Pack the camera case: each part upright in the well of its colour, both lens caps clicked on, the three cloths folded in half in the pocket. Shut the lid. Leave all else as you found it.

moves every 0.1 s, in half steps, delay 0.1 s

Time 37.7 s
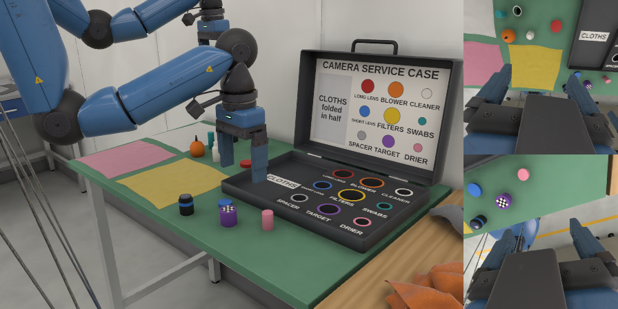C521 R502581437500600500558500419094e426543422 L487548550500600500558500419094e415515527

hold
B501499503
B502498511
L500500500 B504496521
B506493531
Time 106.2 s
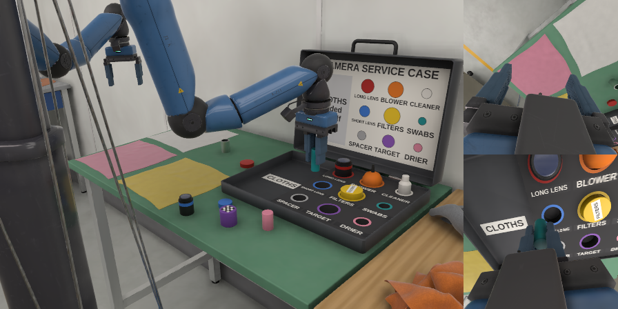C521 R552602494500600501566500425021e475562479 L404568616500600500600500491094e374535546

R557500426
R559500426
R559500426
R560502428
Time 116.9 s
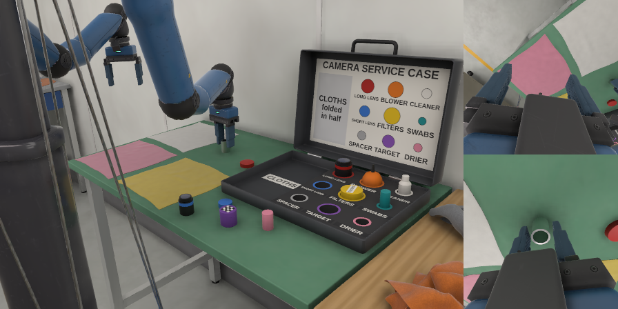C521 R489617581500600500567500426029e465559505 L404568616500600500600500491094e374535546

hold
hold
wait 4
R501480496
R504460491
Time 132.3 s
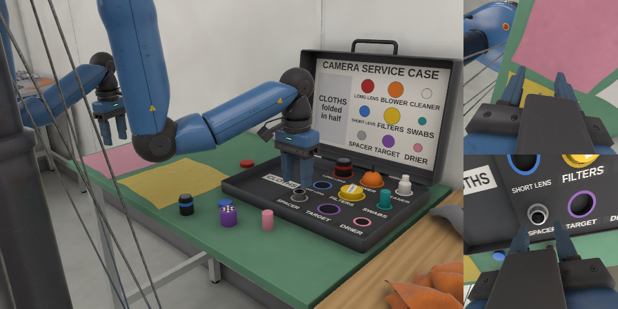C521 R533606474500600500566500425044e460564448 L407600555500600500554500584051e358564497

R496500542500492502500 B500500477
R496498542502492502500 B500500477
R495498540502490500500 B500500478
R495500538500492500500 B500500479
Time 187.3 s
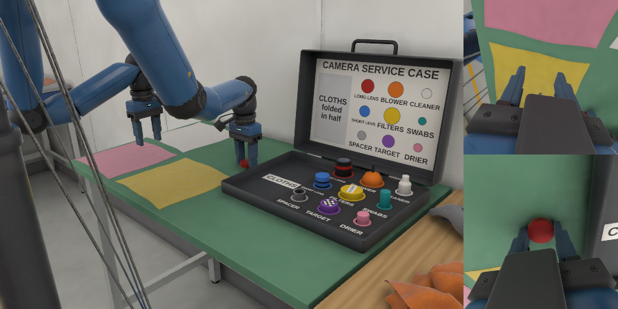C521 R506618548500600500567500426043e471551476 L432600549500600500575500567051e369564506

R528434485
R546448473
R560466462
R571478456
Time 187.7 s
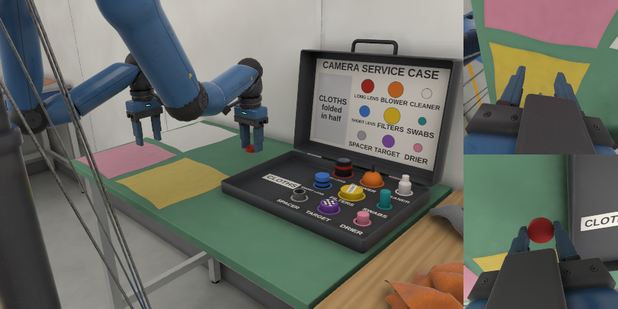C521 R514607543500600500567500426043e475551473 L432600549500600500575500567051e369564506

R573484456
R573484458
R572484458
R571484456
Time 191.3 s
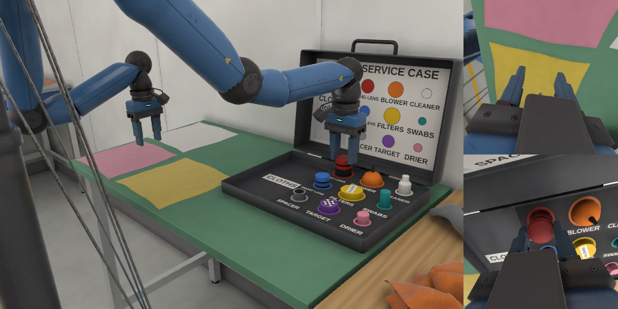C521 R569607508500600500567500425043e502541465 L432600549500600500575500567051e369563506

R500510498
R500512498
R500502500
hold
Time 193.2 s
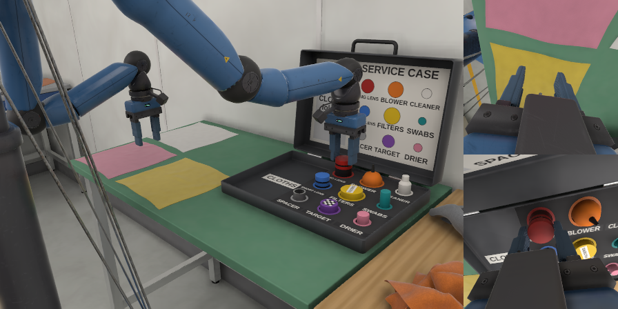C521 R569607508500600500567500425043e503540466 L432600549501600500575500567051e369563506

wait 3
R500518498
R500512498
R500506498
R500500498
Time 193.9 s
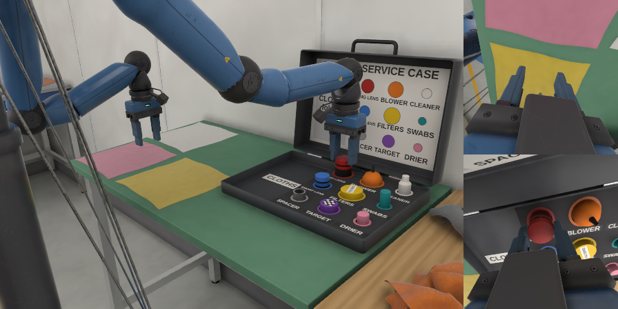C521 R569607508500600500567500425043e502541465 L432600549500600500575500567051e369564506

R500496498
R498492500
R498490500
hold
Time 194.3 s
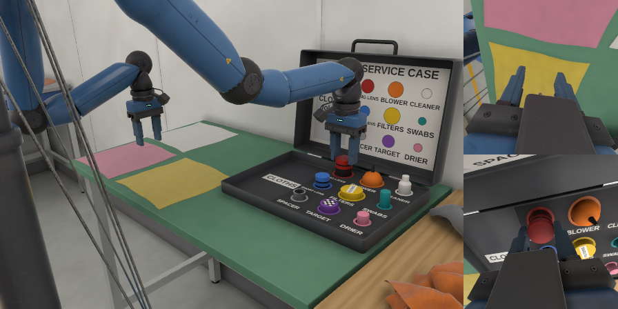C521 R569607508500600500567500425043e502541465 L433600549500600500575500567051e369564506

R500498500
hold
hold
R500502500
R500504500
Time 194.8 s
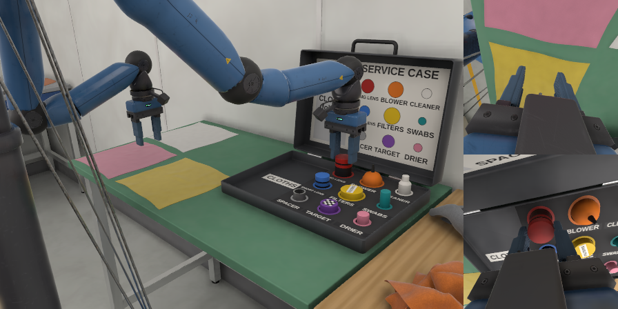C521 R569607508500600500567500425043e502541465 L433600549500600500575500567051e369564506

R500504500500498500500
R500504500
hold
hold
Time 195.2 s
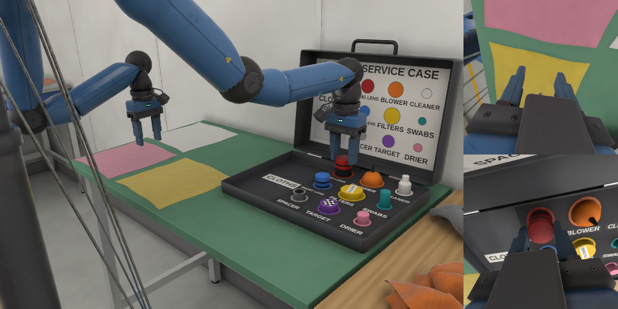C521 R569607508500600500567500426043e502540466 L432600549500600500575500567051e369563506

R500502500502500500515
hold
hold
hold
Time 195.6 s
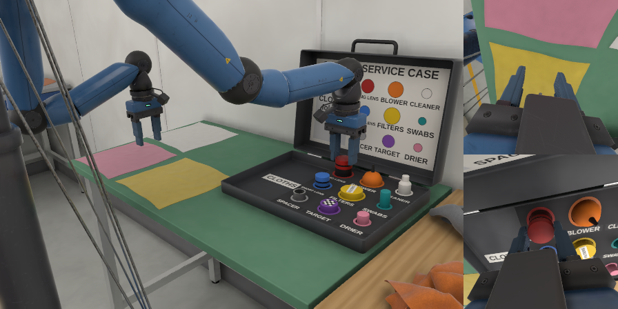C521 R569607508500600500567500426045e502541465 L432600549500600500575500567051e369564506

hold
hold
hold
hold
R500490500
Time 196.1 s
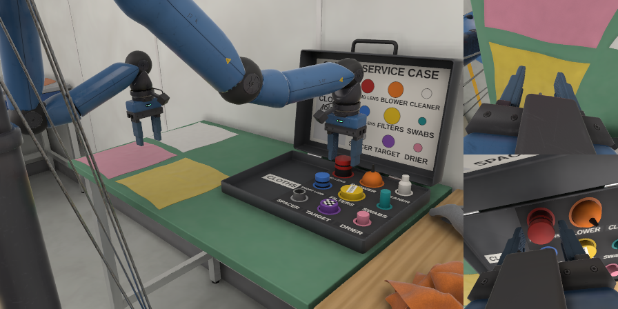C521 R569608508500600500567500426058e502541465 L432600549500600500575500567051e369564506

R500480500498500498500
R494470499
R486466501
R484472501
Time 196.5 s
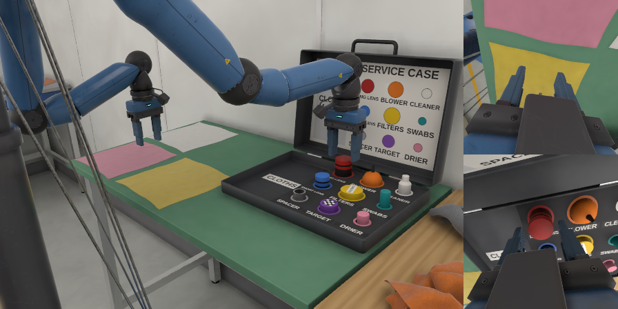C521 R569603508501600500567499426058e500542465 L433600549500600500575500567051e369564506

R486482501
R492492500
hold
hold
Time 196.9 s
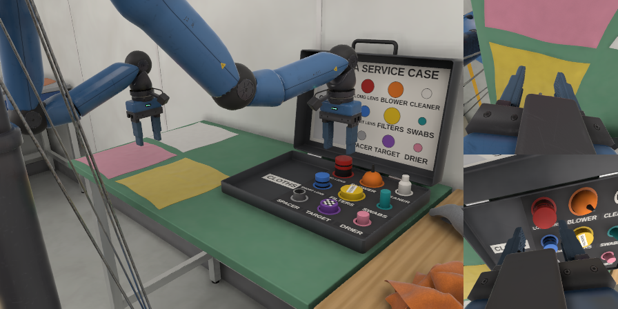C521 R566599508501600499567499426058e499543464 L432600549500600500575500567051e369564506

R486498499500494500500
R465498498500484500500 L502502500
R445500498500476500500 L502506498
R433500498500470500500 L502506498
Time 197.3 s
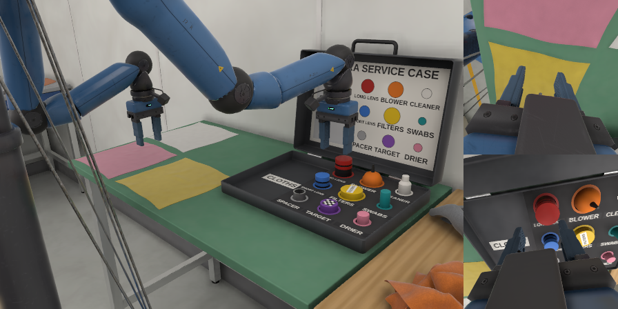C521 R559599508501600500575499434058e493548463 L433601549500600500575500567051e369564506

R427500499500468502500 L502506498
R427500499500468502500 L502506498500502500500
R426500498500466500500 L504508497
R426502498500466500500 L504508497
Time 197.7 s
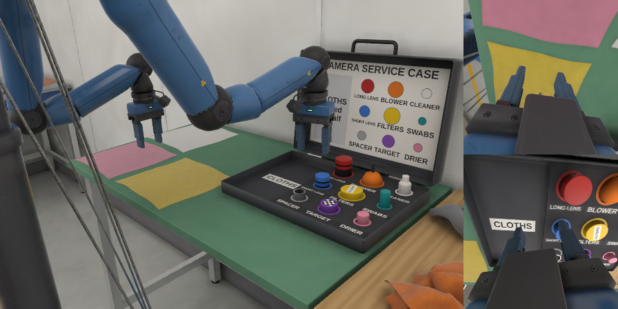C521 R545599508501600500587500452058e482555458 L433602549500600500575500566051e369563506

R427502499498468502500 L502506498
R427502499498468502497 L502506498
R427502499500466502497 L504506497
R428504497500466502500 L504506497500502500500
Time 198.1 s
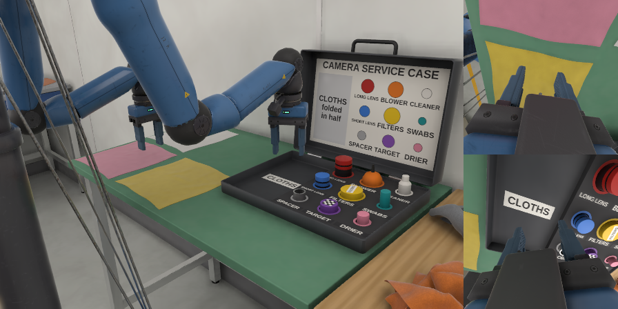C521 R529599507500600500597500475058e471560453 L434604548500600500575500566051e368563506

R429506499500468500500 L502506498
R427508499500468500500 L502506498500500500503
R427510499500468502500 L504506497
R427510499500468502500 L504506497
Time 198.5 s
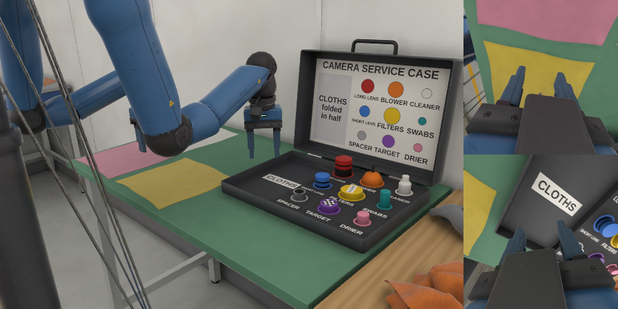C521 R513601507500600500600500501055e462562447 L435605548500600500576500565051e368563507

R427512501500466500500 L502506498500502500500
R429514501500466500500 L502506498
R429514499500468502500 L504508497
R427514499500468502500 L504508497
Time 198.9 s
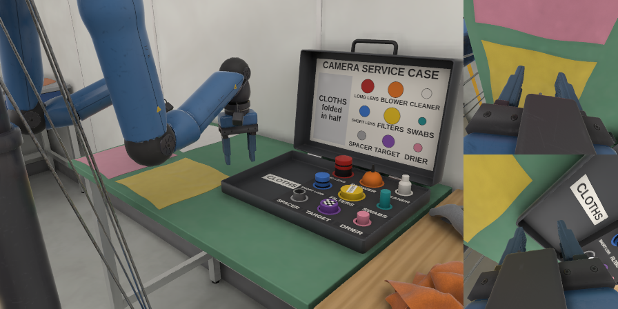C521 R497604507500600500597500526055e455564440 L435607547500600500576500565054e368563507

R427514501500468500500 L504506499
R429514501500468500500 L502506500
R429514501500468502500 L502506498
R431514501500468502500 L502506498500502500500
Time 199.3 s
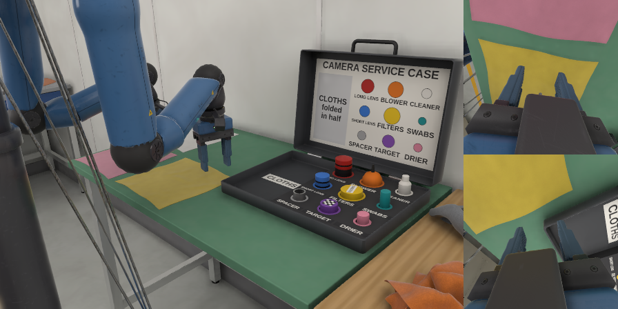C521 R480607507501600500587500549055e451564434 L436608547500600500576500565054e368563507

R443512500500474500500 L502504498
R459508500500482500500 L502502498
R480504500500490502500 L502502500
hold
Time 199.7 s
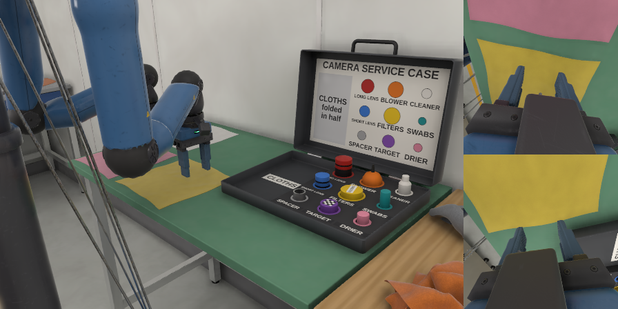C521 R469609507501600500577500564055e450564431 L436609546500600500577500564054e368563507

R500500500
hold
R500500500 L500500500
R498510500 L500510500
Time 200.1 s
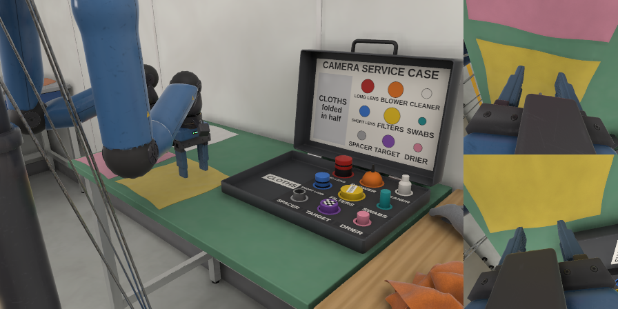C521 R469609507500600500577500564055e450564431 L436609546500600500577500564054e368563507

R498524500 L502524498
R498540500 L502540498
R500548502 L502550500502502500500
R500544502502502500500 L502544500
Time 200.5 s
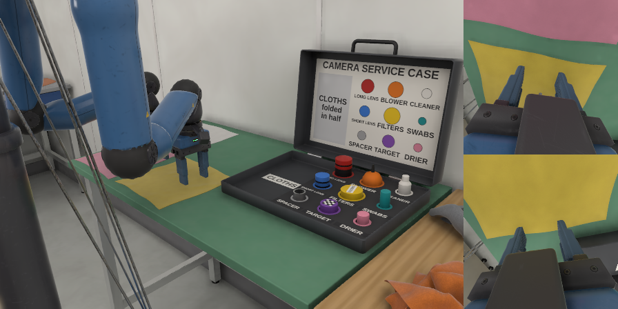C521 R469617507500600499577500564055e450564430 L437618546500600500577500564054e368563507

R498530500 L502530498
R498516498 L502514498
R500504500
hold
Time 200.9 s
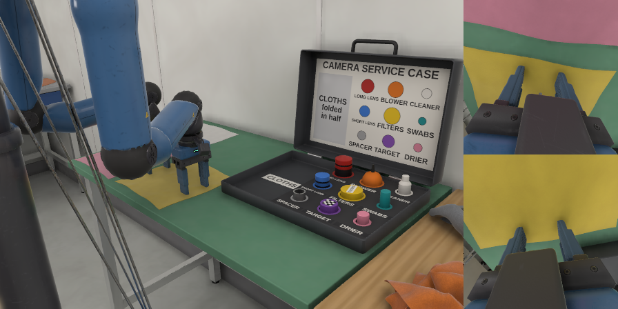C521 R469622508500600500577500563055e450564430 L437622546500600501577500563054e367563507

hold
R500500500 L498500500
R500502500 L498504500
R500504500 L500506500
R500506500 L500506500
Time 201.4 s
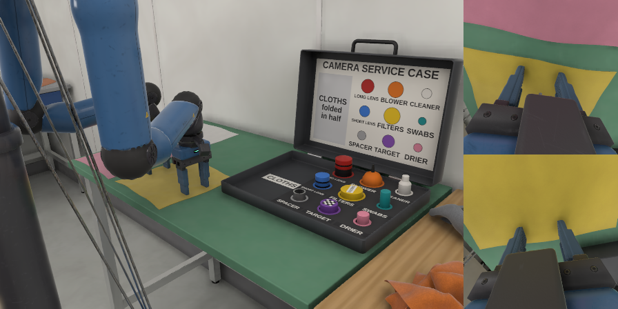C521 R469622508500600500577500563055e450564430 L437623546500600500577500563054e367563507

R500506500 L500506500
R500506500 L500508500
R500506500
L500506500
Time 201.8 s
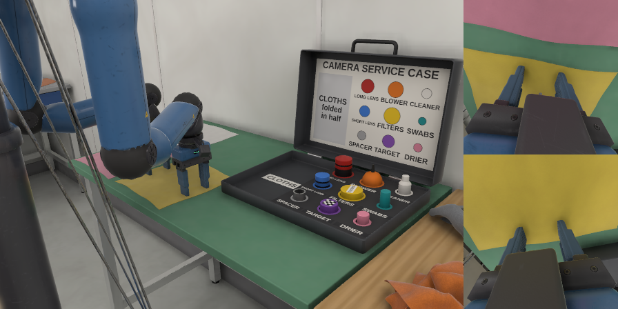C521 R469623508500600500577500563055e450564430 L437623546500600501577500563054e367563507

hold
hold
R500506500500500500492 L500506500500500498493
hold
hold
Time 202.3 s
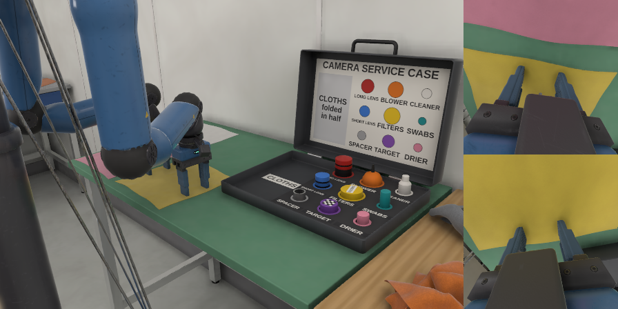C521 R469623508500600500577500563055e450564430 L437623546500600501577499564054e367563506

L500504500500500500504
hold
L502506500
R500504500500500500491 L502506500500500500492
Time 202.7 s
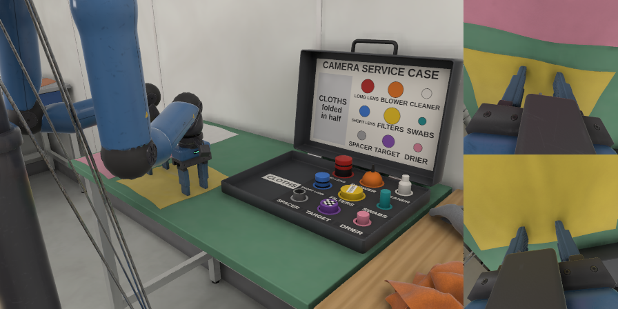C521 R469623508500600500577500563042e450564430 L437623546500600501577499564048e367563507

hold
R502506500
hold
hold
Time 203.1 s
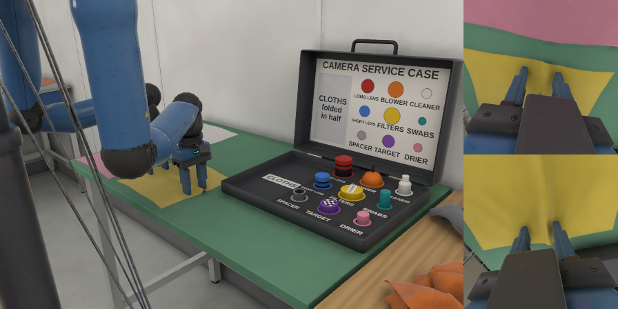C521 R469623508500600500577500563040e450564430 L437623546500600501577499564041e367563507

hold
R502506500500500500493 L500506502500500500492
hold
hold
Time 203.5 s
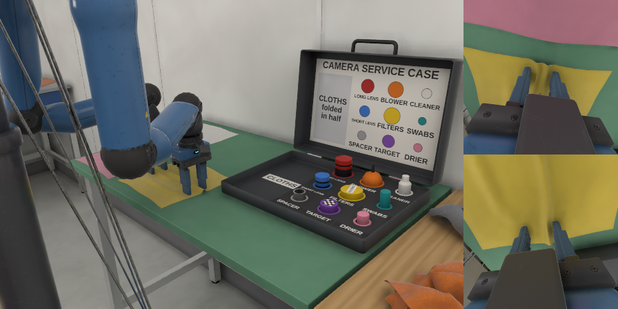C521 R469623508500600500577500563040e450564430 L437623546500600501577499563034e367563507

R502506500500500500504 L500508502
R500500502 L500500502
hold
hold
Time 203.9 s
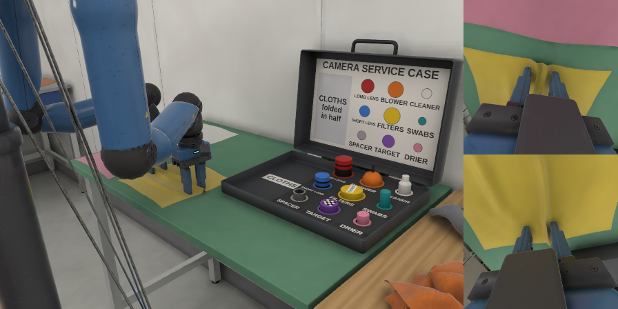C521 R469623508500600500577500563034e450564430 L437623546500600501577500563033e367563507

hold
hold
L500502500
R502504500 L502504500500500500503
R502506500 L500506500
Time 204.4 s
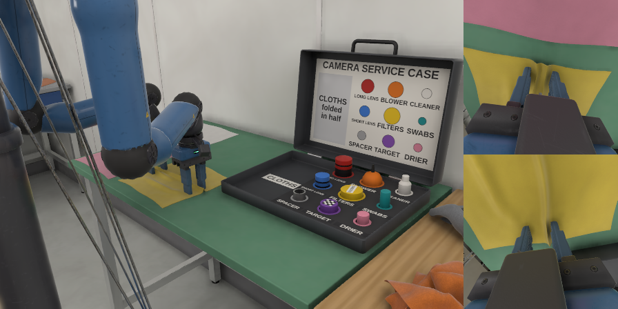C521 R469623508500600500577500563034e450564430 L437623546500600501577500564033e367563507

R500508500 L500508500
R500508500500500500490 L500508500500500500490
hold
R500506500 L500506500
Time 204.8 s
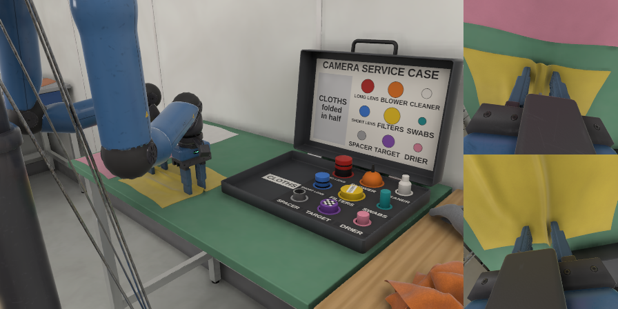C521 R469623508500600500577500563027e450564430 L437623546500600501577499563035e367563507

hold
hold
L500508500
R502506500500500500490 L500508500500500500490
L500506500
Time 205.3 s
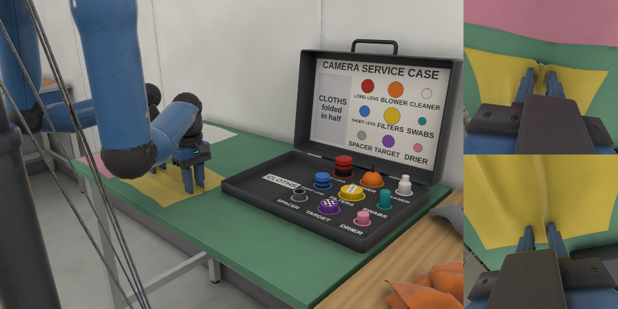C521 R469623508500600500577500563019e450564430 L437623546500600501577499563018e367563507

R502506502500500500497
L500506502500500500497
R502504502500500500493 L500508502500500500492
R502506502500500500493 L500508502500500500493
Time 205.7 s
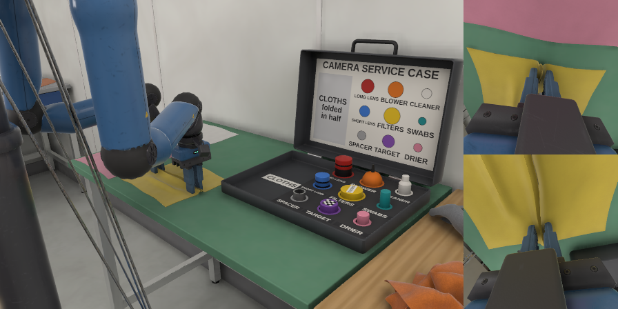C521 R468623508500600500577500563009e450564430 L437623546500600501577499563008e367563507

R502506502500500500495 L500508500
L500506500
hold
hold
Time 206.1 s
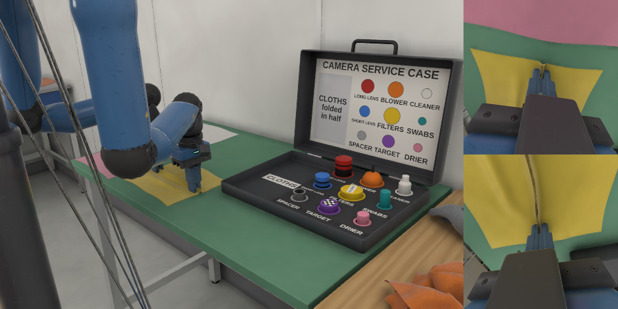C521 R469623508500600500577500563003e450564430 L437623546500600501577499563005e367563507

L500508500
hold
hold
hold
hold
L500506500
hold
hold
L500508500
R502504500
hold
R502506502
L500506500
hold
hold
L500508500
hold
hold
hold
hold
L500506500
hold
hold
L500508500
hold
hold
hold
hold
L500506500
hold
hold
L500508500
hold
hold
hold
hold
hold
L500506500
hold
hold
L500508500
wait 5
L500506500
hold
hold
R502494502502500500500 L500496500498500500500
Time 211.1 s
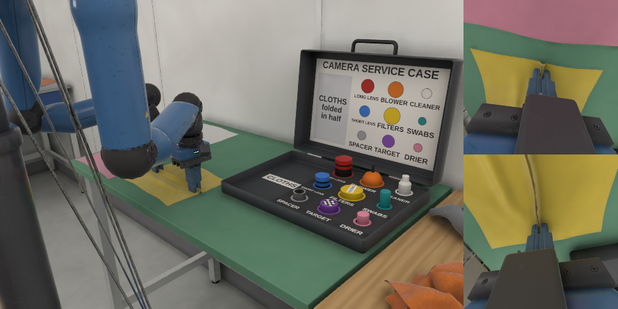C521 R469623508500600500577500563003e450564430 L437623546500600501577499563005e367563507

R502482502502500498500 L502484500
R502468500502498498500 L502468502498498498495
R500456500502498498500 L502456502500498498500
R502452500502500498500 L500452500502500498500
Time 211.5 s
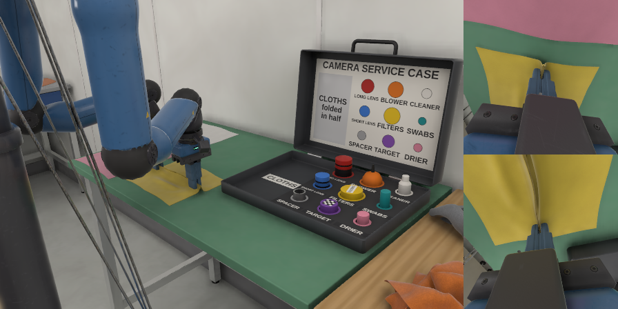C521 R469616508501600501577498564003e450564430 L437616546501600500577499564004e367563507

R502452500503502495500 L502452500504502497500
R504452501503500495500 L502452502503500495500
R504452501505500495500 L505452503505500493500
R507452503507500493500 L507454505507500493500
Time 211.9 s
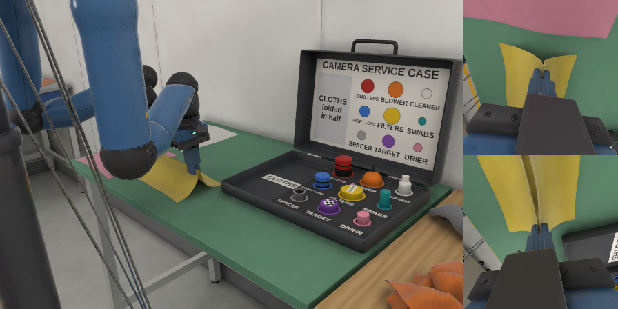C521 R470607508504600504577494564003e450564429 L438607546504600503577495564003e367563506

R507452503506500491500 L507454505509500492500
R509452504508500488500 L509452504508500490500
R509454506510500488500 L509452504510500488500
R507462505508500490500 L507462505508500490500
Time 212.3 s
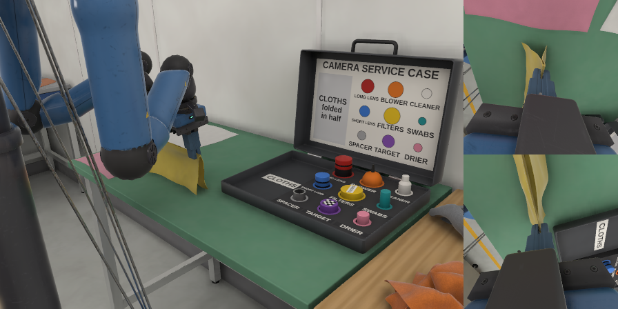C521 R471596509512599510576485563003e450564429 L440596547511599509576486563003e366563506

R505474503505500493500 L505474503505500493500
R502486502503500495500 L504486501503500495500
hold
hold
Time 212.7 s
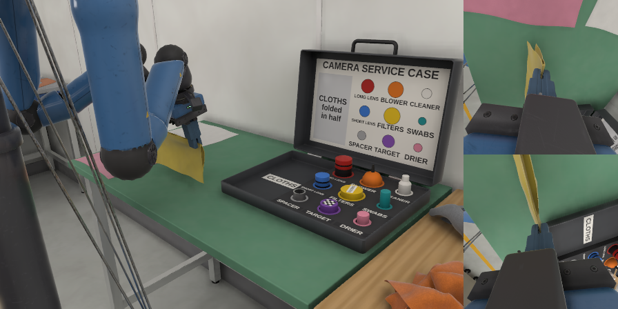C521 R472591510516598514575479562003e450564429 L441591548516598512576480562003e365563506

hold
hold
hold
hold
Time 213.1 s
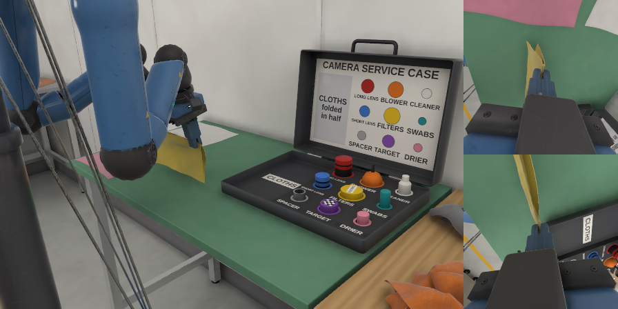C521 R472591510516598514575479562003e450564429 L441591548516598512576480562003e365563506

R506500501500506500500 L512498508502504500500
R515500503500512498500 L528496517502510500500
R522498508500516498500 L545498524502516498500
R527498511500520498500 L557498530502522498500
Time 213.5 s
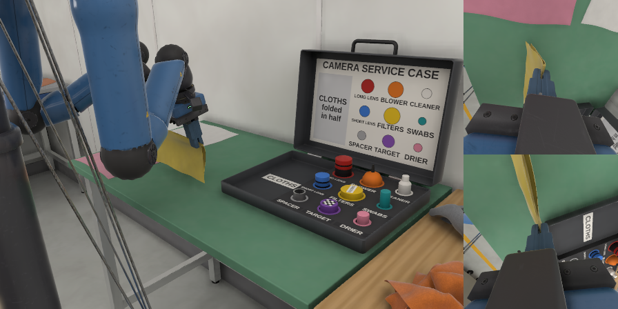C521 R474591510518598513579478558003e450564431 L445591550517598512579479558003e371564509

R529498511502522498500 L561496533502522498500
R529496511502522498500 L561496531502522498500
R528496509502522498500 L562496527502524498500
R526496509502524498500 L562496525502524498500
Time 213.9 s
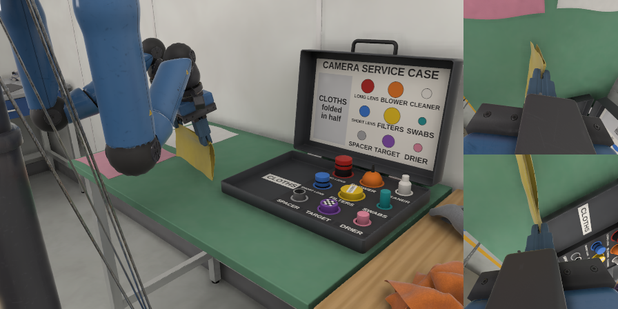C521 R480590513521597510587477544003e451564436 L458590557520597510587478544003e384564516

R526498509500524498500 L564498525502524498500
R524498508500524498500 L565498522502524498500
R524498508500526500500 L567498520500524498500
R523500506500526500500 L564498516500526498500
